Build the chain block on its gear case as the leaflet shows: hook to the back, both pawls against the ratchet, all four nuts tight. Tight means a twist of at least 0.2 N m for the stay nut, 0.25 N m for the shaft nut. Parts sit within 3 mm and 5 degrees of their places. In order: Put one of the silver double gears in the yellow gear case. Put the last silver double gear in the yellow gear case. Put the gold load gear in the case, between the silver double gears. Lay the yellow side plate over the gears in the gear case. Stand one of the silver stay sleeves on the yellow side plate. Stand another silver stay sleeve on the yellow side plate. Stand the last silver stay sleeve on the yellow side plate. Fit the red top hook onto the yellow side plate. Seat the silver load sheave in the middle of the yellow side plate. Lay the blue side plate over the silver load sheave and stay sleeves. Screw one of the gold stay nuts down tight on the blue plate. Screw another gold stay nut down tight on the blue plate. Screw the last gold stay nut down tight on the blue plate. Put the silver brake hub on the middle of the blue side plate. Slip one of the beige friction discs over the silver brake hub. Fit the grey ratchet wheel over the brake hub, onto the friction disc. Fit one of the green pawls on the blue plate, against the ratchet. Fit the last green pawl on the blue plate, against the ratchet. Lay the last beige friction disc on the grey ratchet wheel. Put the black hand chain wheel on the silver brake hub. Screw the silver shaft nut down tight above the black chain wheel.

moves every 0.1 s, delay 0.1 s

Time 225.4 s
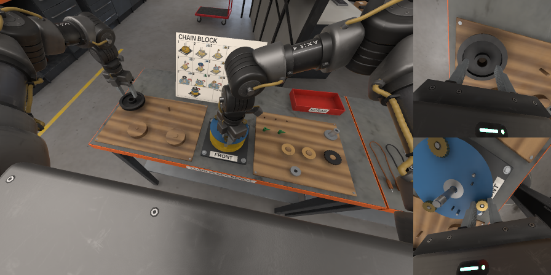C558 R521622324500600500529500404025e576528319 L402629392500600499598500479058e395538334

R499498500500560500500e499497500
R499498500500560500500e499493499
R499498500500560500500
R499498500500560500500
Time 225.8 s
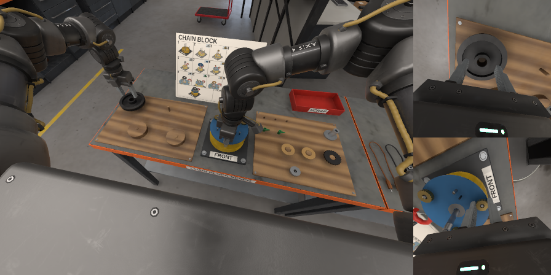C558 R521622324500600500450500414025e576528320 L402629392500600500598500479058e395538334

R500498500500557501510e504505500
R500498500500537501508
R500498500500515500500
R500498500500503500500
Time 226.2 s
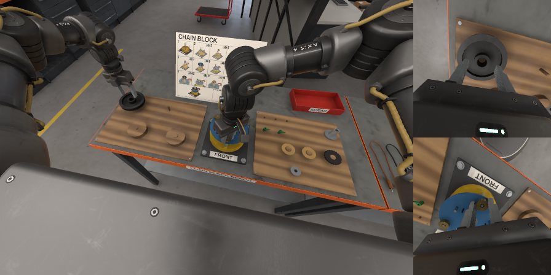C558 R521621324500600500412500452033e577529320 L402629392500600500598500479058e395537334

R500500500500499500500
R500501500500492500500
R500501499500482500500
R500501499500466500500
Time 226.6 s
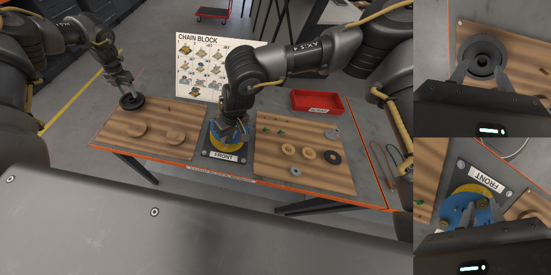C558 R521621324500600500418500443033e577529320 L402629392500600499598500479058e395537334

R500500499500452500500
R500500500500444500500
R500500500500442500500e495488498
R500500500500442500500
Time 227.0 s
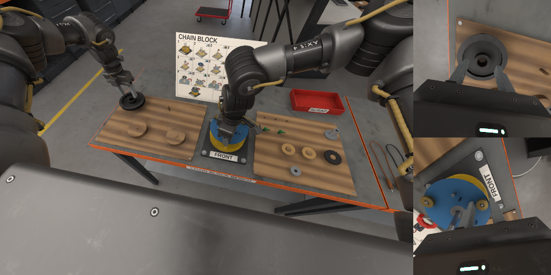C558 R521621324500600500466500406033e576527319 L402629392500600500598500479058e395537334

R500499499500441500500
R500500499500441500500
R500500500500442500500
R501500500500442500500e496489498
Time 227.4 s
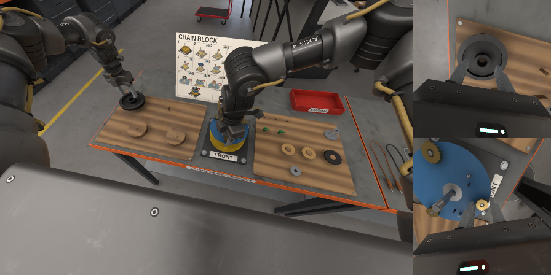C558 R521622324500600500545500410033e575523319 L402629392500600500598500479058e395537334

R501500500500442501500
R500499500500441501500
R500499500500441500500e494489497
R500500500501441500500
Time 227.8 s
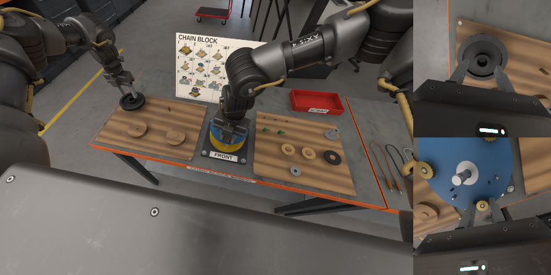C558 R521622324500600499598500480033e572519318 L402629392500600499598500479058e395538334

R500500500501442500500
R500500499500441500500e494489497
R500499499500442500500
R501499500500441500500
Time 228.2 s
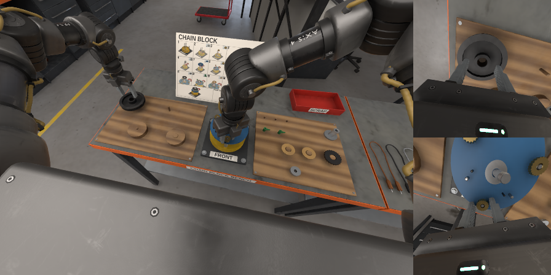C558 R521622324500600500588500548033e570516317 L402629392500600500598500479058e395538334

R500500500500442500500e493491497
R500500500500442500500
R500500500500441501500e492489496
R500500500500441501500
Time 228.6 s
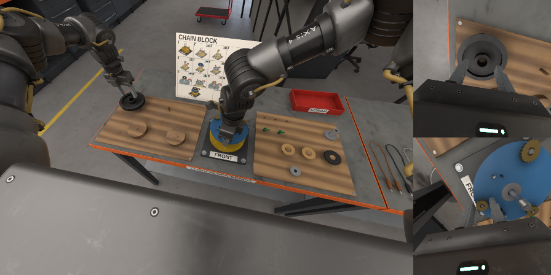C558 R521622324500600500516500599033e567511315 L402629392500600499598500479058e395538334

R501499500500442500500
R501499500500442500500e501501500
R500500500500442500500
R500500500500442500500
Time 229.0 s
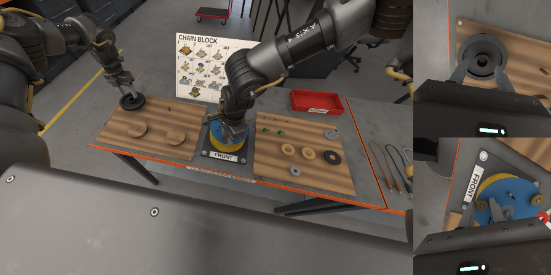C558 R521622324500600500449500586033e566509314 L402629392500600500598500479058e395538334

R500500500500441500500
R500500499500441500500
R500500499500445500487e491492496
R501500500500463500500
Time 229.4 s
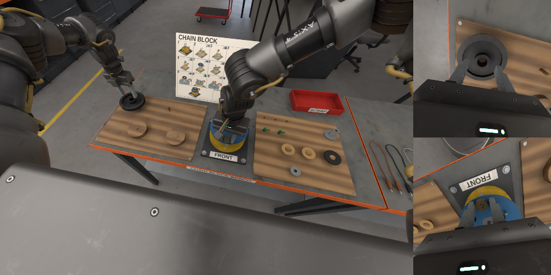C558 R521622324500600500401500514033e563507313 L402629392500600500598500479058e395538334

R500499500500483500500
hold
hold
hold
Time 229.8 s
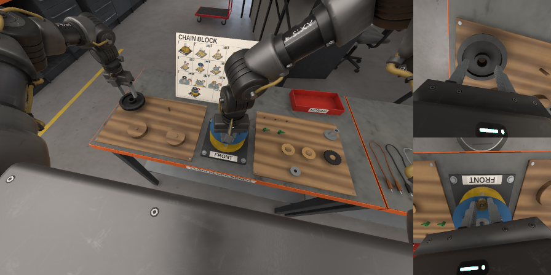C558 R521622324500600500400500499025e562506313 L402629392500600499598500479058e395538334

R500500500500500501495
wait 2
R500500500500500500500
hold
R500500500500512500500
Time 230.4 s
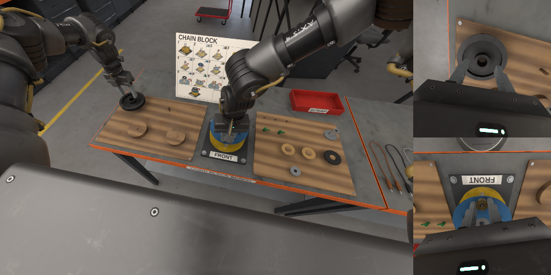C558 R521622324500600500400500499025e562506313 L402629392500600500598500479058e395538334

R500500500500534500500
R500500500500552500500e506506503
R500500500500560500500
R500500500500560500500
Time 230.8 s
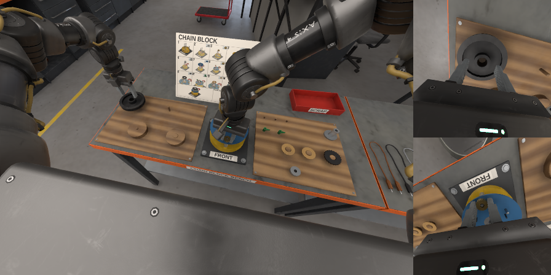C558 R521622324500600500417500555025e564508314 L402629392500600500598500479058e395538334

R499500500500560500500
R499500500500560500500
R499500500500561500500e506508503
R499500500500560500500
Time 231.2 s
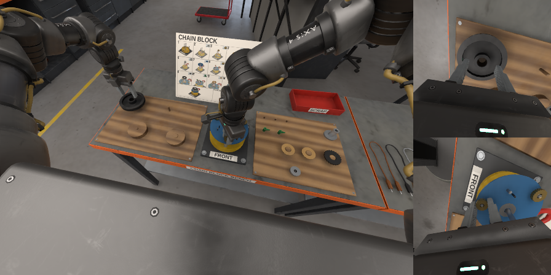C558 R521622324500600500484500599025e568512315 L402629392500600500598500479058e395538334

R499499500500561500500
R499499500500560501500
R499499500500560501500
R499499500500560500500e506509503
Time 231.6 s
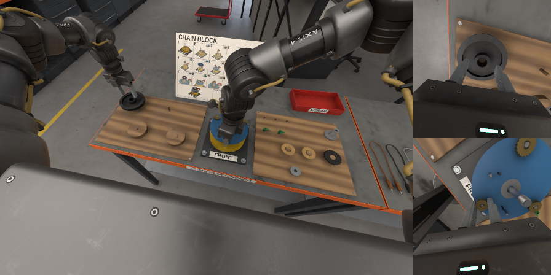C558 R521622324500600500553500585025e570515316 L402629392500600499598500479058e395538334

R499499500500561500500
R499499500500560500500
R500499500500561500500e505508502
R500499500500561500500
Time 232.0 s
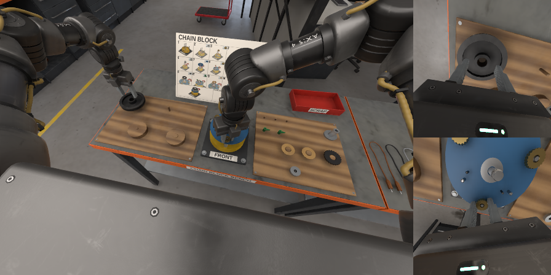C558 R521622324500600500600500507025e573521318 L402629392500600500598500479058e395538334

R500499500500560500500
R500499500500560500500
R500499500500560500500e504507501
R500499500500560500500
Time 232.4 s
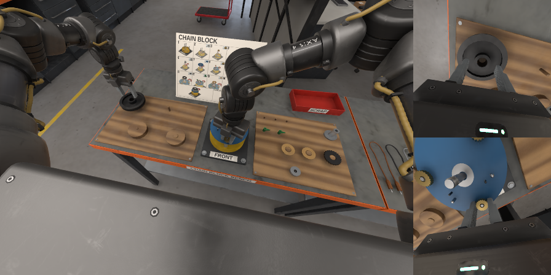C558 R521622324500600500573500432025e575524319 L402629392500600500598500479058e395538334

R500499500500561500500
R500499500500561500500
R500499500500560500500
R500499500500560500500e500498500
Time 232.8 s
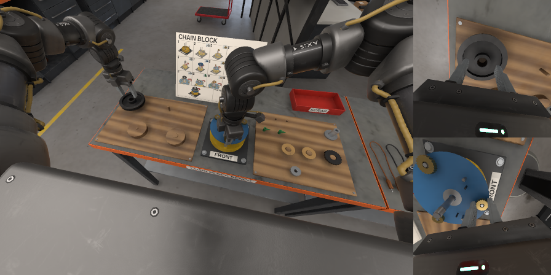C558 R521622324500600500499500400025e576528320 L402629392500600500598500479058e395537334

R500499500500560500500e497493499
R500499500500561500500
R500499500500560500500
R500499500500548500510
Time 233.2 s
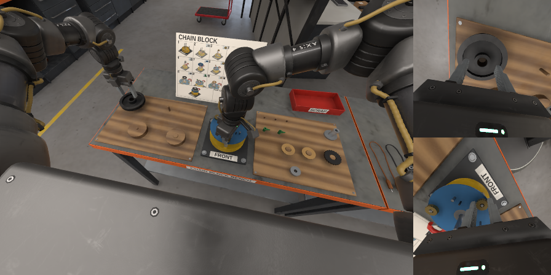C558 R521622324500600500433500426025e576528320 L402629392500600500598500479058e395538334

R500499500500526501508
hold
hold
R500501499499495500500
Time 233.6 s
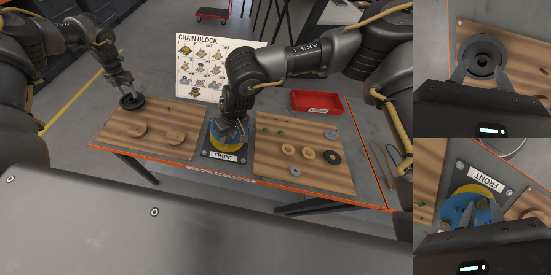C558 R521622324499600500412500452033e577530320 L402629392500600500598500479058e395538334

R500501500499488500500e497494499
R500501500500475500500
R500500500501459500500
R500500499501447500500
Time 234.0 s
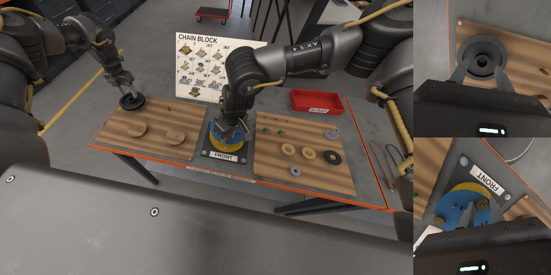C558 R521622324499600500426499433033e577528319 L402629392500600499598500479058e395537334

R500500499500442500500
R501500500500442500500e496489498
R501499500500442500500
R500499500500442500500
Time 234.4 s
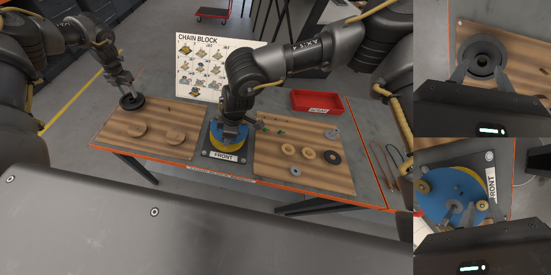C558 R521622324500600500505500400033e575524319 L402629392500600499598500479058e395538334

R499500499500443500500
R500500500501442500500e495489498
R500500500501442500500
R501499500500442500500
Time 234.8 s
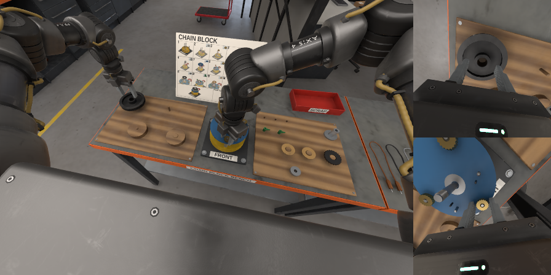C558 R521622324500600500567500426033e574522318 L402629392500600499598500479058e395538334

R500500499500442500500
R500500500500442500500e495489497
R501500500500442500500
R501499500500442500500
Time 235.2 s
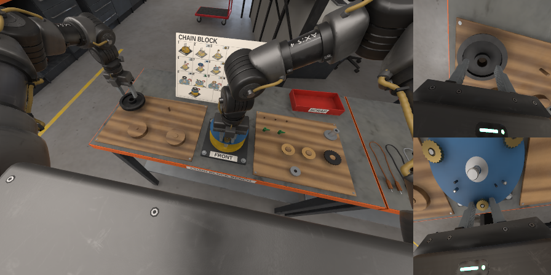C558 R521622324500600500600500507033e571517317 L402629392500600500598500479058e395538334

R500499499500442501500e494488496
R500500500500442500500
R500500500500442500500
R500500500500442500500
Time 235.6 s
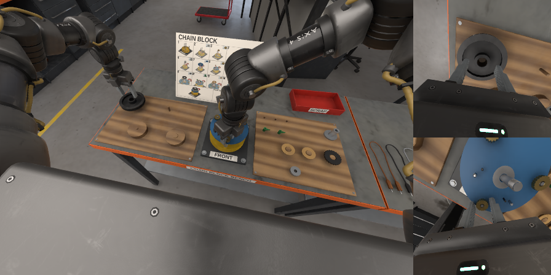C558 R521622324500600500572500569033e569513316 L402629392500600500598500479058e395538334

R500500500500443501500
R500500500500442501500e492490496
R500499500500442500500
R500499500500442500500e499498499
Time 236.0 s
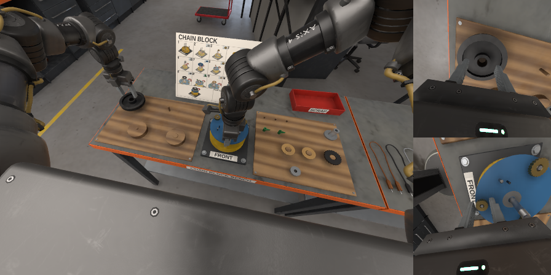C558 R521622324500600500491500600033e565509314 L402629392500600499598500479058e395538334

R500499500500443500500
R501500500500454501482
R501500500500474500500
R500500499500490500500
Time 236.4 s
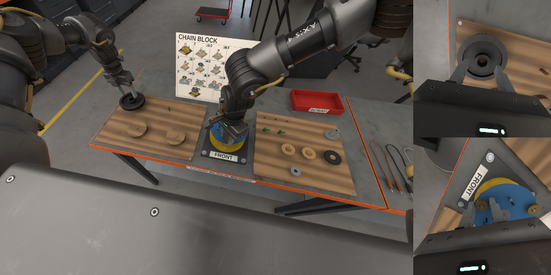C558 R521622324500600500437500578033e565509314 L402629392500600499598500479058e395538334

hold
R499500500
hold
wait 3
R499500500500523500500
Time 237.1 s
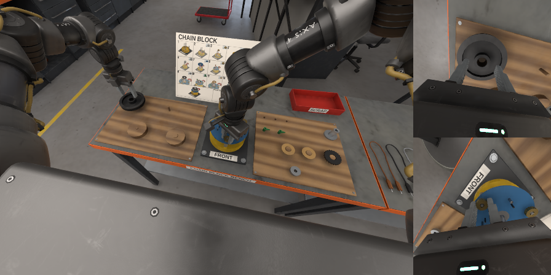C558 R521622324500600500434500575024e565509314 L402629392500600500598500479058e395538334

R499500500500546500500
R499500500500559500500
R499500500500561500500e508509504
R499500500500561500500
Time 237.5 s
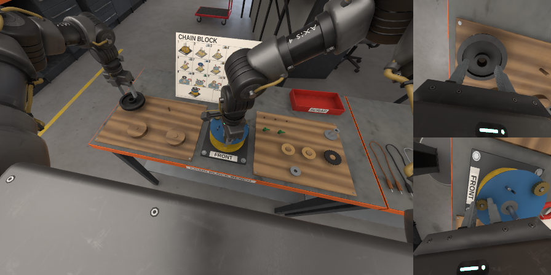C558 R521622324500600500486500599024e567511315 L402629392500600499598500479058e395538334

R499500500500561500500
R499500500500560500500
R499500500500560500500e507509503
R499499500500560500500
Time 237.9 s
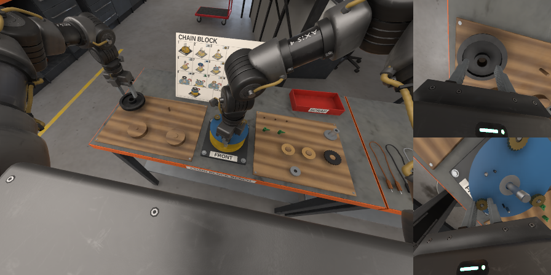C558 R521622324500600499571500570024e570516317 L402629392500600500598500479058e395538334

R499499501500560500500
R499499501500561500500e505508502
R499499501501561500500
R500499501501560500500
